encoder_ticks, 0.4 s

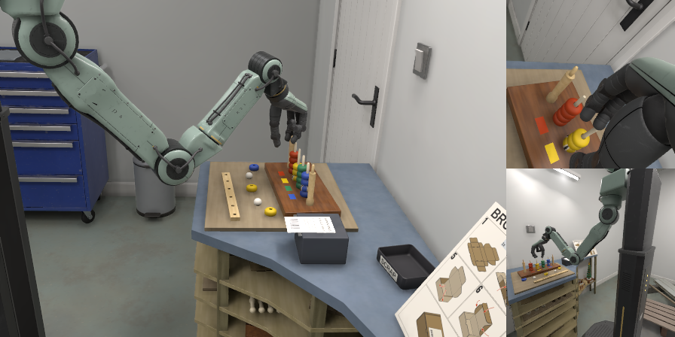R joints -21 33 104 12 -102 -13, 640 281 997, 0 0 -100, 76 65 0, 41, tips 19 26 148, 31 86 150, 8 87 150, -13 49 79. Torso joints 607. Base. Camera 391 -1043 1474, 11 91 -39, 99 -10 4
1807,2427,3229,2185,890,1896,41,19,26,148,31,86,150,8,87,150,-13,49,79,607,0,0,2048

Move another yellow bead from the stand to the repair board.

1818,2484,3106,2188,956,1873,41,19,26,148,30,87,150,8,87,150,-13,49,79,607,0,0,2048
